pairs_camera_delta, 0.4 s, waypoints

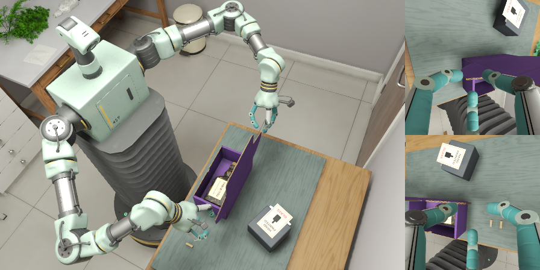R 5 285 1084, 57 36 74, -67 72 18, 51, tips 0 -34 146, 29 17 147, -29 17 147. L 237 -34 1286, -4 89 46, 5 46 -89, 36, tips 0 26 147, 22 -13 146, -23 -13 147. Base. Camera 1314, -10 -54 -83

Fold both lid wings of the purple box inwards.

R: position x=+26 y=-4 z=+13 rotation rx=+11.0 ry=-5.7 rz=+0.6 grip=-16 thumb thumb_x=+0 thumb_y=+7 thumb_z=-1 index index_x=-9 index_y=-5 index_z=-2 middle middle_x=+9 middle_y=-5 middle_z=-2 | L: position x=+0 y=+0 z=+0 grip=+1 index index_x=+0 index_y=+0 index_z=+0 middle middle_x=-1 middle_y=+0 middle_z=+0 | base forward=+0 left=+0 turn_left=+0.0
